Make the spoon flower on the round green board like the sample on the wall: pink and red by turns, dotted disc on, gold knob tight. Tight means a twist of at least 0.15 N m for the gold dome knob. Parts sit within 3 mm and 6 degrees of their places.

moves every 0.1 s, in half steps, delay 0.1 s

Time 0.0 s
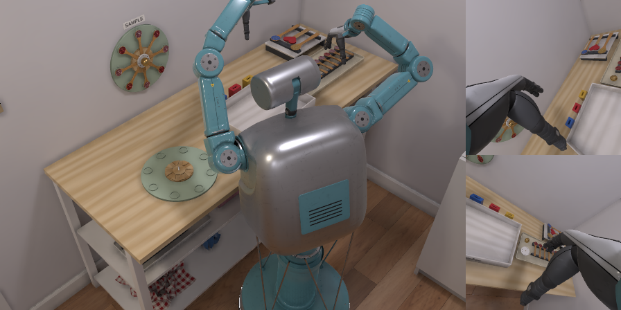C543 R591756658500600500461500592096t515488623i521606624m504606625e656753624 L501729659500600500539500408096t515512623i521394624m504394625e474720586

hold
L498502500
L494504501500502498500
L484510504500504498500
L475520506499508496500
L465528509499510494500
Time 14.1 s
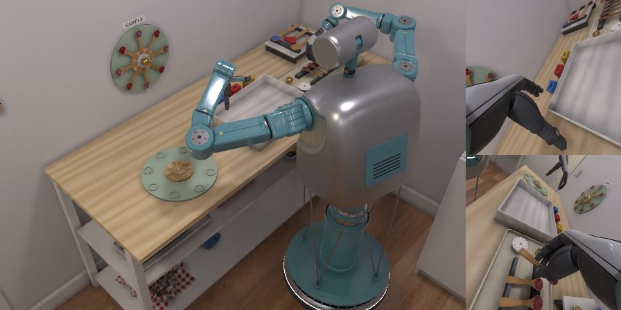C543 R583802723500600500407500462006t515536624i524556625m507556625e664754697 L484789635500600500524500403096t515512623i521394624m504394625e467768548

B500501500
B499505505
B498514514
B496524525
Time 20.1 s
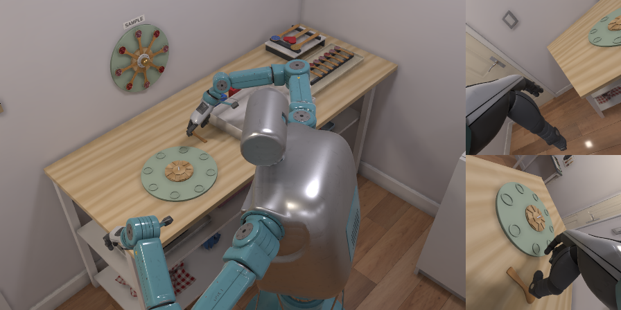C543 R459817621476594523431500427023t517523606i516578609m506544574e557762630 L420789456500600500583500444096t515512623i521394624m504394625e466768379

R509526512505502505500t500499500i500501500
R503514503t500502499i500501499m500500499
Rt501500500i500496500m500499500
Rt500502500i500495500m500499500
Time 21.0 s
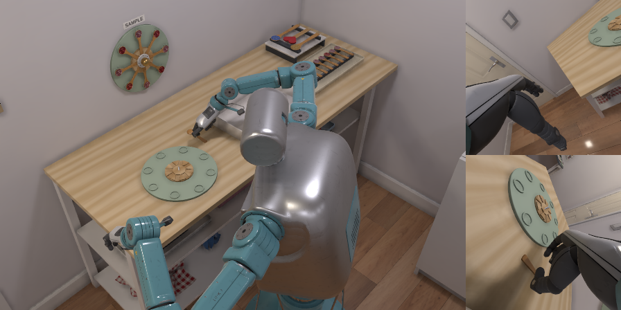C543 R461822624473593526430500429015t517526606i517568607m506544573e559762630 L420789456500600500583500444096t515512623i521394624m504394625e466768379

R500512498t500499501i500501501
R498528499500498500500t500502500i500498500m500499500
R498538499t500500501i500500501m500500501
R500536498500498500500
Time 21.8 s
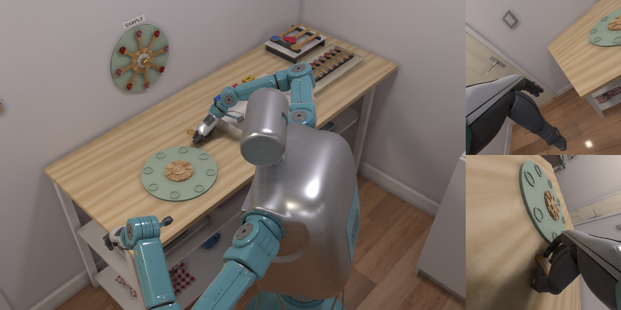C543 R461832623473593526431500428015t517526607i517568608m506544575e556764630 L420789456500600500583500444096t515512623i521394624m504394625e466768379

hold
Rt500500499
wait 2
Rt500504500i500496500
Ri500495500
Rt500504500
Rt500503500i500495500
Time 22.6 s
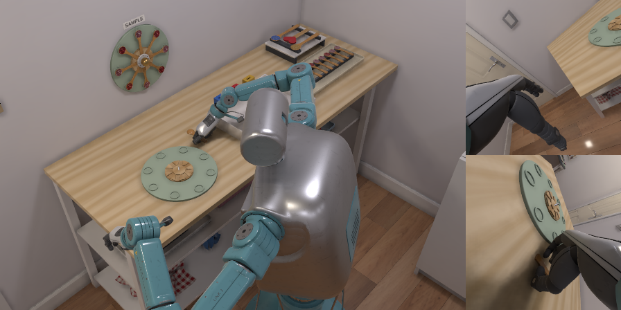C543 R461832623473593526431500428010t517529606i518564607m506544575e556764630 L420789455500600500583500444096t515512623i521394624m504394625e466768379

hold
Rt500502500i500496501
Rt500502500i500496501
Rt500502500i500496501
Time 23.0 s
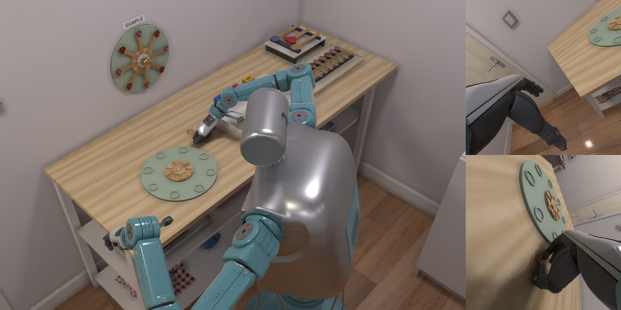C543 R461832623473593526431500428005t517532606i518560607m506544575e556764630 L420789455500600500583500444096t515512623i521394624m504394625e466768379

Rt500503500i500495500
Rt500503500i500495500
Rt500500499i500499499m500500499
Rt501502498i501498498m500500497
Ri501497498
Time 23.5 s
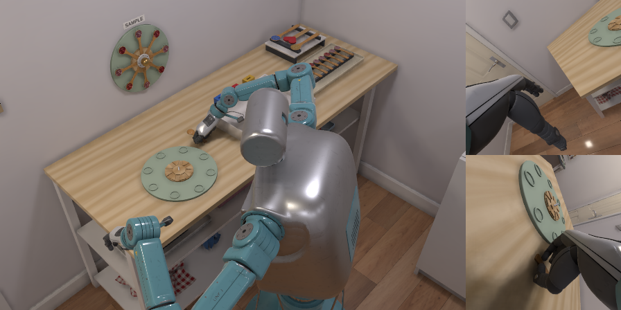C543 R461832623473593526431500428002t517533606i518557608m506544574e556764630 L420789455500600500583500444096t515512623i521394624m504394625e466768379

R500500500t501503499m500500497
R502496500m500500497
R500490500i500497499m500500497
R500484502t500501499i500498499m500500497
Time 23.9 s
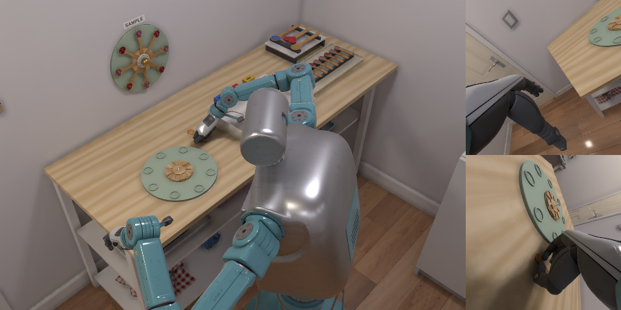C543 R461832623473593526431500428002t518534606i519557608m506544571e556764630 L420789456500600500583500444096t515512623i521394624m504394625e466768379

R500480500m500500497
R500478500
R500476500
R500472500
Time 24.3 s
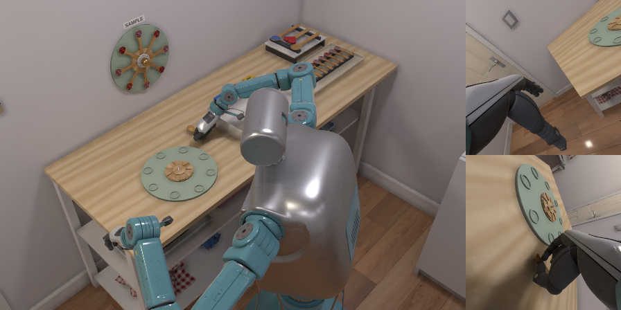C543 R461827623473593526431500428002t518534606i519557608m507544567e557763630 L420789456500600500583500444096t515512623i521394624m504394625e466768379

R500462500
R500458500
R500460500
R500470500m500500501
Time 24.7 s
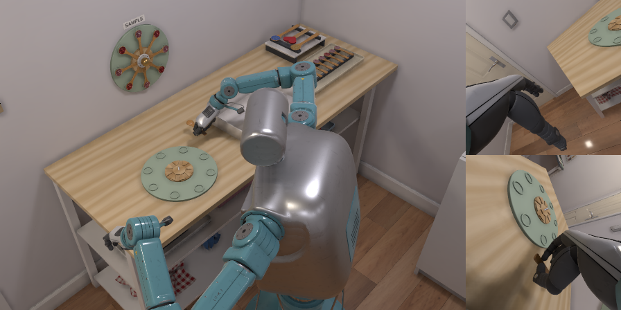C543 R461819623473593526431500428002t518534606i519557608m507544567e559762630 L420789455500600500583500444096t515512623i521394624m504394625e466768379

R500484500
hold
hold
R496494501497500495500
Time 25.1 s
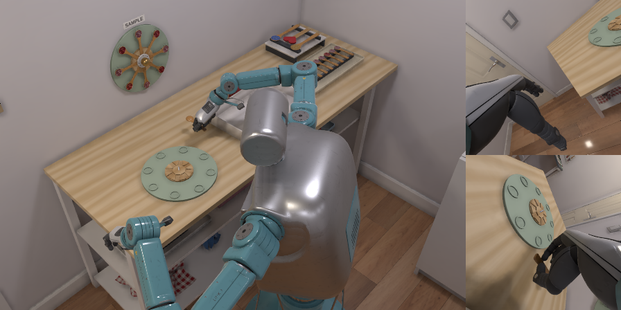C543 R461816623473593526431500428002t518534606i519557608m507544568e559762630 L420789456500600500583500444096t515512623i521394624m504394625e466768379

R492484500491502490500
R479474497483508484500
R466468494476518477500
R451466492468530473500
